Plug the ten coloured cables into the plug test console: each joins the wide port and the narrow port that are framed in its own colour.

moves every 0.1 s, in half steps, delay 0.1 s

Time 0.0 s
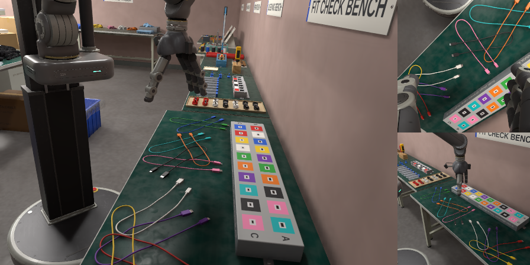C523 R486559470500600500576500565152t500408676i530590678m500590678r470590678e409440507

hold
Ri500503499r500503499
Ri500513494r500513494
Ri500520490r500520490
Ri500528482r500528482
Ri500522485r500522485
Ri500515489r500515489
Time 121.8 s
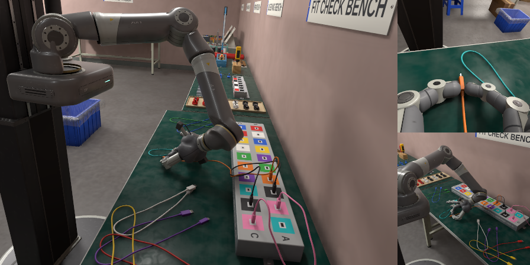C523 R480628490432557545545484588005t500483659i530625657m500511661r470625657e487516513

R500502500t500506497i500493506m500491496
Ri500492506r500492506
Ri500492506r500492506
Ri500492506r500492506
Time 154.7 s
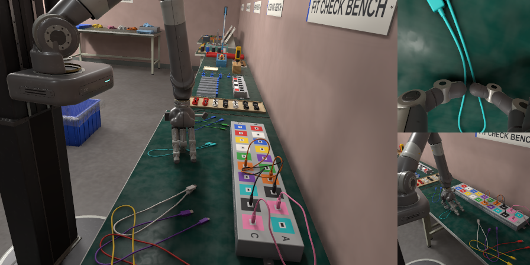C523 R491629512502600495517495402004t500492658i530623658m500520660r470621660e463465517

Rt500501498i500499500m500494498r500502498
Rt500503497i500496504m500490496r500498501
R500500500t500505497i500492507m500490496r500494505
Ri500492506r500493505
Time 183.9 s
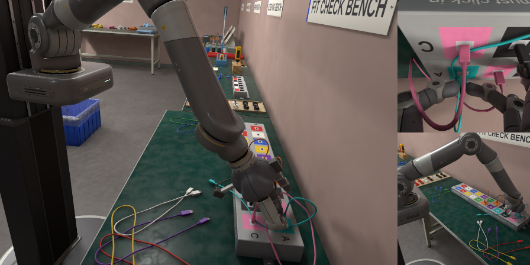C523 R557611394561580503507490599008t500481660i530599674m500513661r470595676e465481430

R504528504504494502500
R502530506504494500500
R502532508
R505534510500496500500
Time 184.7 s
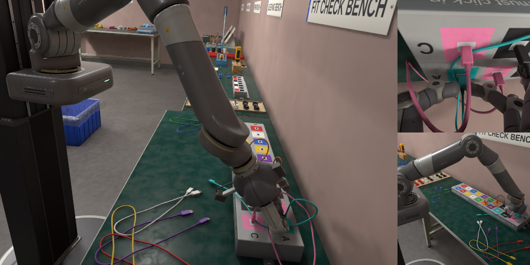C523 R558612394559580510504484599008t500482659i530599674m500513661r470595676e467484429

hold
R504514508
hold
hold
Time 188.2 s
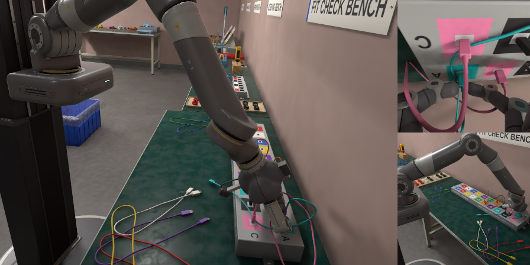C523 R560612393556583507508486599009t500481658i530623659m500514660r470622659e469483433

R500502500t500516491i500491507m500476484r500492506
R498506504t500517490i500492506m500475483r500492506
R498512504i500492506m500474483r500492506
R498520504t500518489i500492505m500473482r500492505
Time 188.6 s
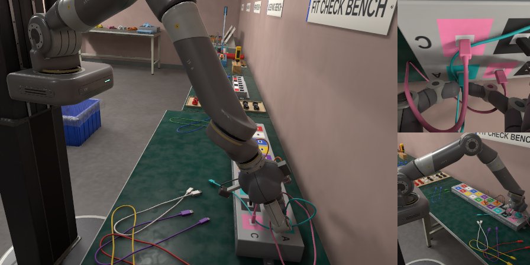C523 R559612393556583507508486599009t500482658i530614666m500514660r470614666e469483433

R498526504i500494504r500492505
R498530506i500498501m500472481r500493504
R498530506t500518489i500497502m500471480r500493504
hold
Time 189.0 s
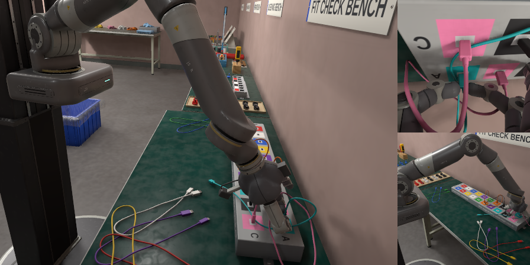C523 R560613394556582507508487599009t500482657i530608670m500515660r470605671e470484433

R496524502t500519489i500496502m500469479r500495502
R496514502
R496508504
Rt500520487i500496502m500468477r500498501
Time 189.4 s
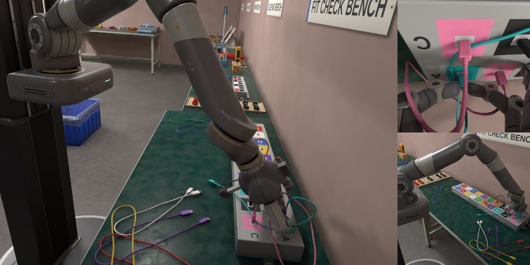C523 R560613394556583507508487599009t500482657i530604672m500515660r470599674e470484433

hold
Rt500521487i500495502m500467476r500498501
hold
R498508502t500520487i500498501m500468477r500500501
R498506500t500512493i500508495m500480487r500510495
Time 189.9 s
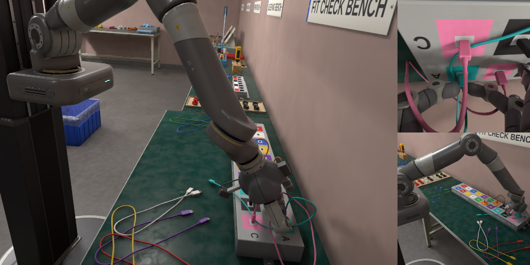C523 R560612394556583507508487599009t500482658i530599674m500515660r470597675e470484433

R500504500t500499498i500520488m500499496r500520488
Rt500492500i500522485m500509500r500520487
R494496496t500491500i500518487m500510500r500517488e491496490
R479474487t500491502i500507494m500510502r500511491
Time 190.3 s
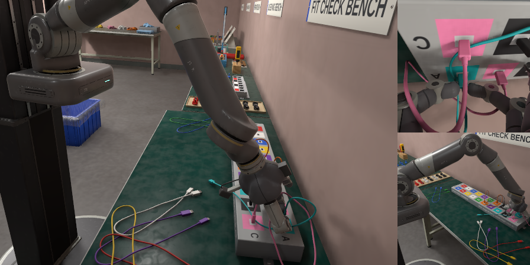C523 R559613394555583507508486599016t500479657i530619662m500518659r470616664e469483433

R466450472t500496501m500504501
R455438452i500503497
R451436439502502502500t500501500m500499500
R448438431506510502500
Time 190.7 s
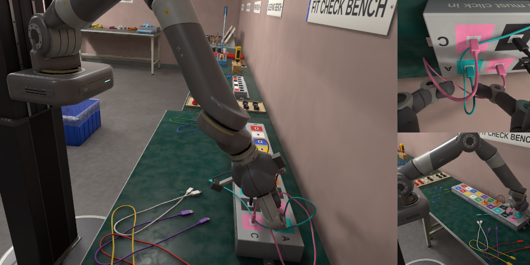C523 R553603387556583507508486599028t500473658i530624658m500525660r470624657e464477432

R449444443510522503500
R453460476516542507500
R456476508521556509500
R461488526522562507500
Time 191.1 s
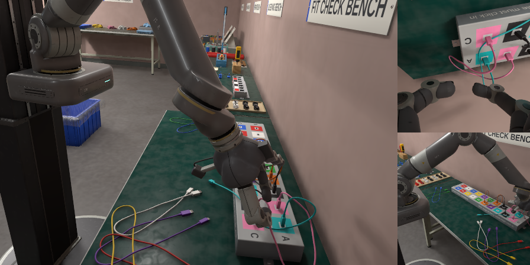C523 R541591376554584504527479594026t500474658i530625657m500524660r470624657e458468433

R462494532522564505500
R464498536522562505500
R468502540520562503500
R470506544518562501500e492472540
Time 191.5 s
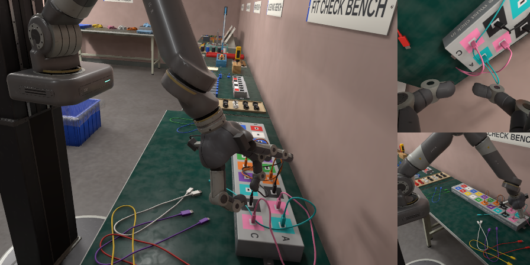C523 R533589383550586493568466565026t500474658i530625657m500524660r470624657e456459443

R470508548518562499500
R472510548518564497500
R477512549518562495500
R479512549516558493500
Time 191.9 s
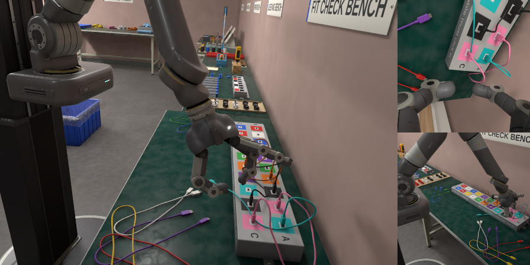C523 R526591392545587482589458519026t500474658i530625657m500524660r470624657e454453452

R478514547514554493500e504490538
R480516545512548493500e523500561
R486514543510546493500e528506571
R488514541510546491500e528508573
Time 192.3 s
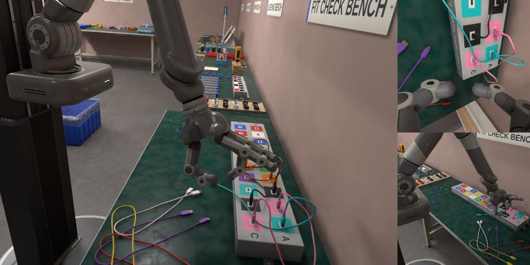C523 R521594403541587473585453476026t500474658i530625657m500524660r470624657e456451461

R486516545509550489500e528512581
R486516547509554487500e527516589
R489516553509556485500e525522597
R489518555509558483500e521528601
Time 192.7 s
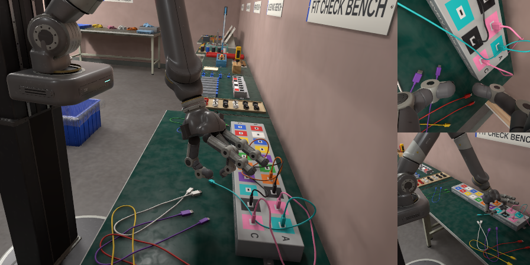C523 R518597413536587465565450442026t500474658i530625657m500524660r470624657e462454479

R491520555509560481500e517534603
R491522557507560482500
R493522558507560480500
R495524558505560478500
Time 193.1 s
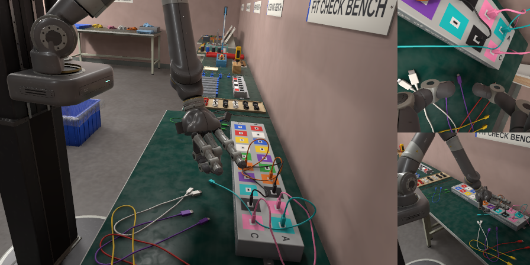C523 R516602425529585456524449417026t500474658i530625657m500524660r470624657e465460501

R497524558505560476500
R499524558503560474500
R501524556503560472500
R503526556501558472500
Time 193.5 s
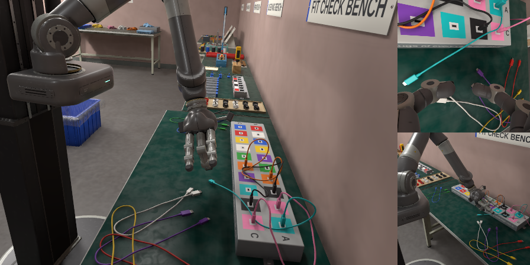C523 R514608439522582446467454417026t500474658i530625657m500524660r470624657e464475529

R505526554500558470500
R507526552498556468500
R511526548498552470500
R514528543499548472500
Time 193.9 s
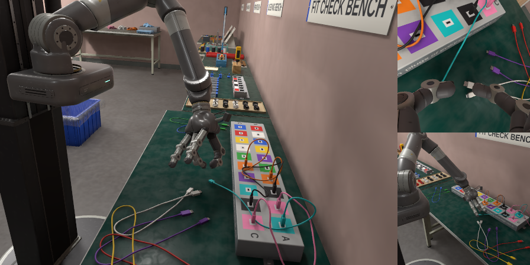C523 R515612450516578439429466438026t500474658i530625657m500524660r470624657e459490546

R514532533497534478500
R513534523497518488500
R509524514500508496500
hold
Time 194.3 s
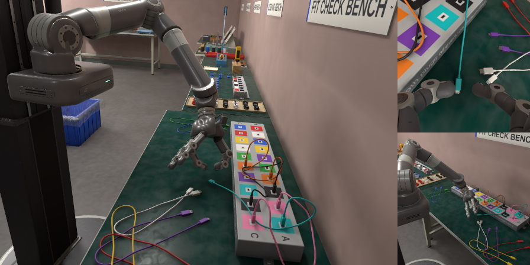C523 R518619458511574434410479461026t500474658i530625657m500524660r470624657e453508557

hold
hold
R501512488500496500500
R503524478500494500500
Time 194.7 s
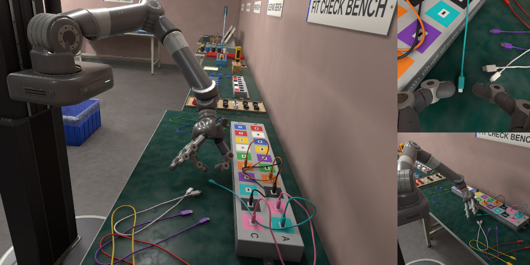C523 R519621458511575434410479462026t500474658i530625657m500524660r470624657e454510557

R503528476502494500500
R501526484502494500500
R499520490
R500514496
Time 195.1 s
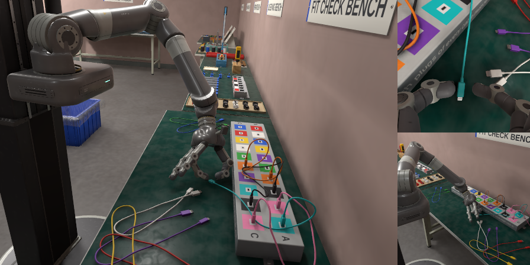C523 R519626454513575435412479458026t500474658i530625657m500524660r470624657e458511554

R500508498
hold
hold
Rt500503500m500496500
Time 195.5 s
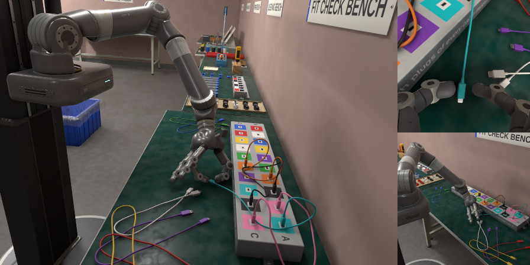C523 R519628453514575435412480458026t500475658i530625657m500524660r470624657e459512553

Rt500504500m500495500
Rm500495500
Rt500504500m500495500
Rm500495500
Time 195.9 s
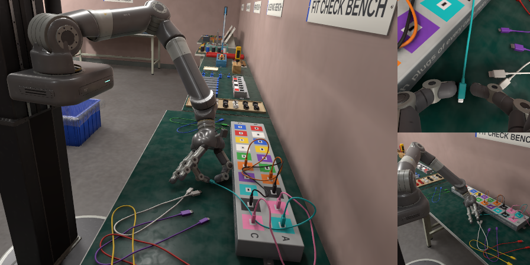C523 R520628453514575436412480458019t500477658i530625657m500520660r470624657e459512553

Rt500503500m500495500
Rt500504500m500495500
Rt500504500m500495500
Rt500504500m500495500
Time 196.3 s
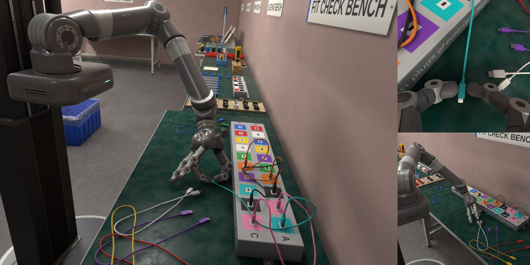C523 R520628453514575436412480458011t500480658i530625657m500514660r470624657e459512553

Rt500499500m500499500
Rt500501499i500498502m500497498r500499501
Rt500503498i500493506m500494496r500495505
Rt500504497m500493495r500493506
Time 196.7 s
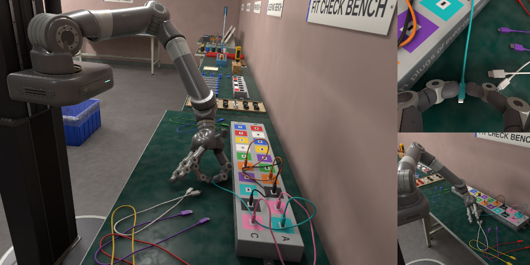C523 R519628453514575435412480458008t500481658i530625657m500512661r470624657e459512553

Ri500492506r500493506
R500500500t500505498i500492506m500493497r500492506
Rt500503499i500492506m500496499r500492506
Ri500492505m500497499r500492506
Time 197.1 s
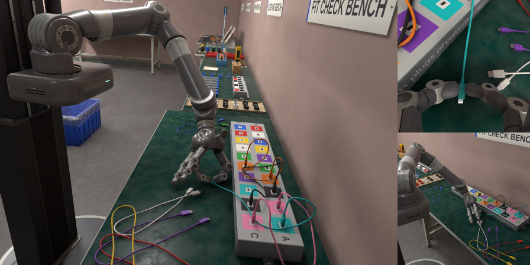C523 R519628453514575435412480458007t500481658i530616664m500511660r470617663e459512553

Ri500493505m500495498r500493505
R500492500t500504498i500493504m500494497r500494504
R496480500i500492505
R490472501t500505498m500493497r500496502
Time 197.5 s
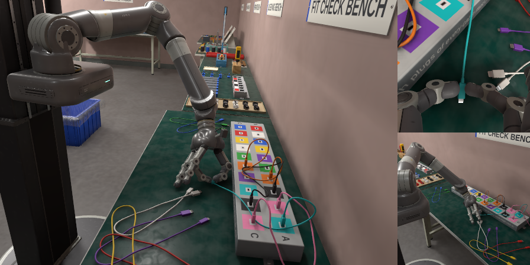C523 R519627453514575435412480458007t500481658i530607670m500512660r470608670e459512553

R482470501500498500500i500493503r500496502
R472468503500492500500r500496502
R458470504500488500500i500496502r500495503
R444480505500482500500i500497502m500493496r500495503
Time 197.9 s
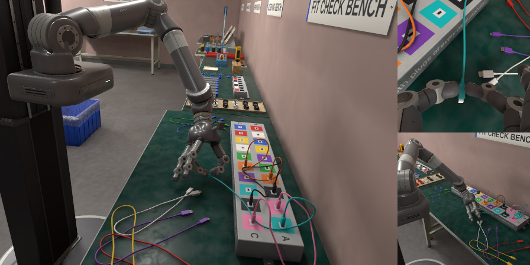C523 R516621454516575436413480455006t500482658i530598675m500512661r470603672e455504554

R434490505500476502500
R434502505500476500500r500498501
R440516505500480500500t500506497m500491495
R454526504498488500500m500490494
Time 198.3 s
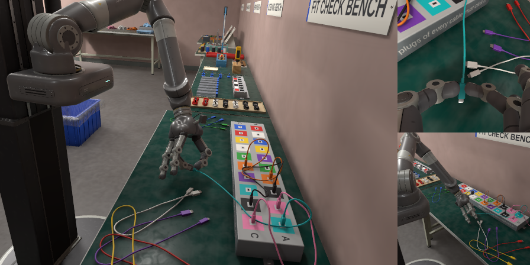C523 R502618455526575439422480441006t500482658i530596676m500512661r470599675e452491552

R468530504500494500500i500499500m500491495
R480532503500496500500t500504497m500493496r500499500
R490528501
R496518500r500499500
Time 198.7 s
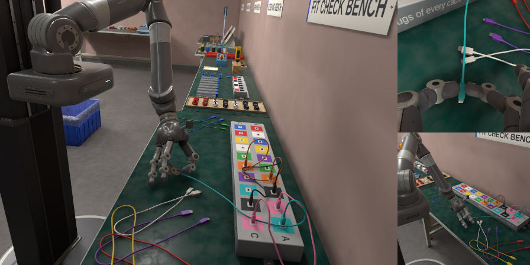C523 R495625456530575441426480436006t500482658i530594677m500511660r470598675e454493551

Rr500498501
hold
Rt500506498m500492496r500497501
Rt500504498m500494497r500499500
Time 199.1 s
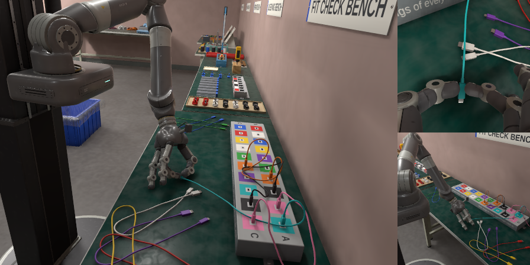C523 R494627456530575441426479436007t500481658i530594677m500511660r470597676e455495551

Rt500501499m500498499
Rt500499500m500501500r500501500
Rt500497500m500502500
Rt500496500m500504500
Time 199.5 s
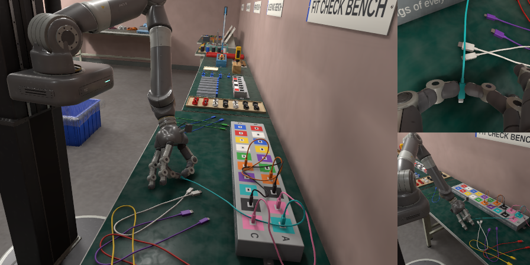C523 R494627456530575441426479436007t500481658i530594677m500512661r470596675e455495551

Rt500495500m500505500
Rt500493500i500515492m500511500r500507496
Rt500496500i500517491r500522486
Ri500520488r500520488
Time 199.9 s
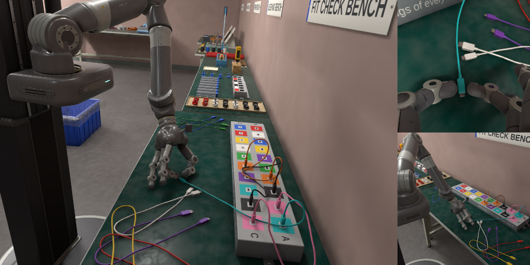C523 R494627456530575441426479436017t500477658i530597675m500517660r470598675e455495551

Ri500516489r500517488
Ri500513490r500510492
Ri500509493r500507494
Ri500505495
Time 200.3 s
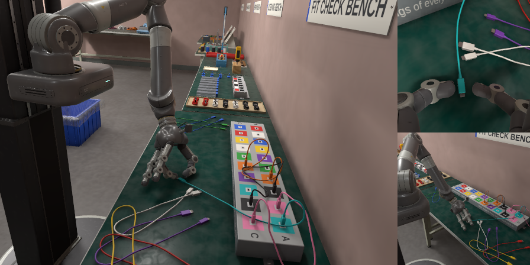C523 R494627456530575441426479436026t500474658i530619662m500524661r470620661e455495551

Rr500502498
R498498500i500501499
R496486504
R496474506
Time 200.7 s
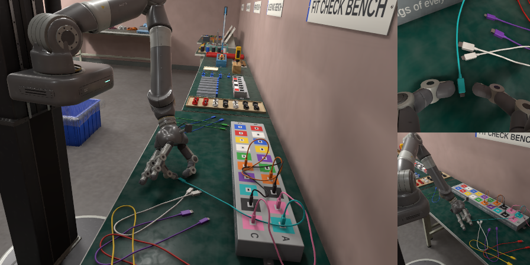C523 R494627456530575441426479436027t500474658i530624657m500524661r470624658e455495551

R496470508
R494472508
R496472508
R496472506
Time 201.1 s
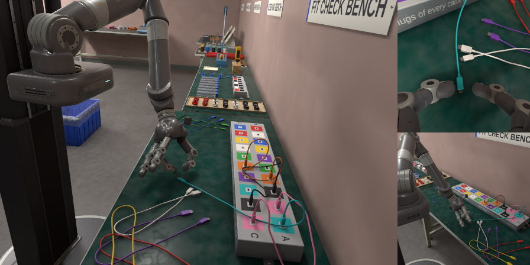C523 R493621458530575441426479436027t500474658i530624657m500524661r470624657e450489552

R496482504
hold
hold
hold
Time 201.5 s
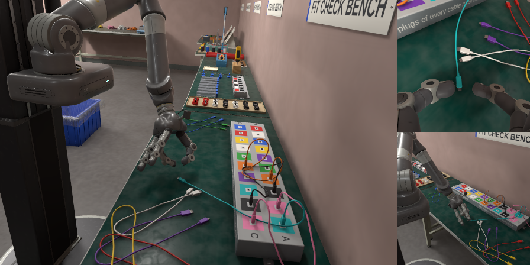C523 R492617459530575441426479436027t500474658i530624657m500524661r470624657e447486553

hold
R514478505m500499500
R531456510500498500500t500503499i500499501m500496498r500499501
R553448517496482500500t500502500i500501500m500498500r500501500
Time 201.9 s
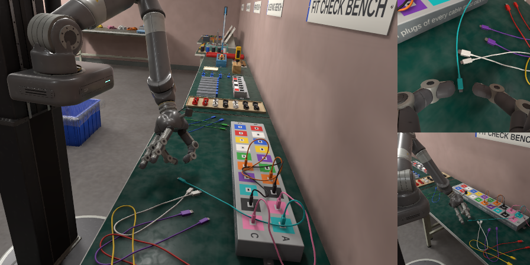C523 R495613460530575441426479436026t500474658i530624657m500524661r470624657e445485554

R573450516492466502500t500503499i500498501m500495498r500498502
R583456512492452502500t500499500i500500499m500500501r500500499e512460467
R582462504492442500500t500501500i500501499e531454446
R570466490492438498500i500503497r500503497e548448421
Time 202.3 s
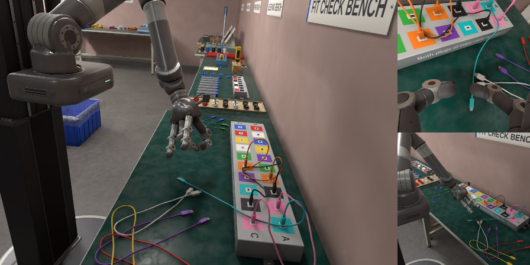C523 R511603463545573448448474418021t500476658i530620661m500520660r470621660e443477550

R555468475490436499500i500503497m500501500e557450405
R538470460492434498500i500505496e562460395
R521472449496434498500i500505496e564470384
R503474444496436498500r500505496
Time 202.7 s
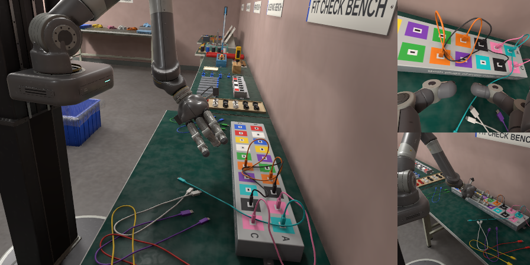C523 R523595455567569475498467406022t500477658i530622659m500522660r470622660e458465525

R491476442498438498500
R477478447498436498500i500501499r500503497e549492371
R466478454500434498500e542502380
R454482470500432500500e534508392
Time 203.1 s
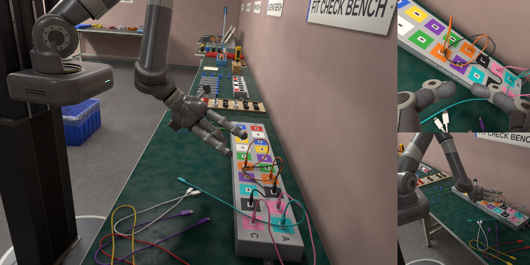C523 R521590446573568503537464414022t500477658i530625657m500522660r470625657e466463505

R447486489500432502500e525512411
R444492509502432502500e522518427
R443498523504432502500e521522445
R449506529504432504500e524530457
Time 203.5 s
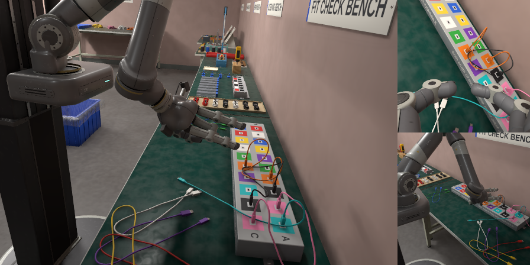C523 R509587446562569538575464444022t500477658i530625657m500522660r470625656e472465486

R456512530506432506500e528538468
R469520522506432508500
R483530511507432510500
R492540502509432512500
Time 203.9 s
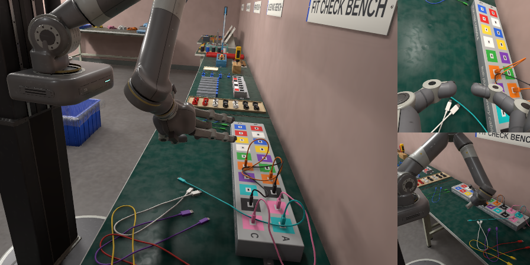C523 R500590451532569565594468488022t500477658i530625657m500522660r470625656e478473479

R502546498509434514500e541584474
R506556496511436515500e539594476
R508564496511436517500e535600474
R508572494511442517500
